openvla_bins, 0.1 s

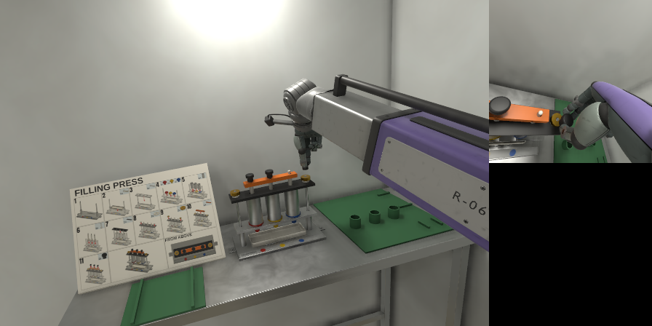R 180 -3 804, 14 95 29, 29 -32 90, 16, tips 15 31 122, 24 62 123, 6 63 123, -8 28 64, -17 31 56. Base. Camera 1366, -14 -95 -29

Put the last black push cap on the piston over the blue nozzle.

118 127 129 127 123 127 4 128 128 128 128 128 128 128 128 128 128 128 128 128 128 128 128 128 128
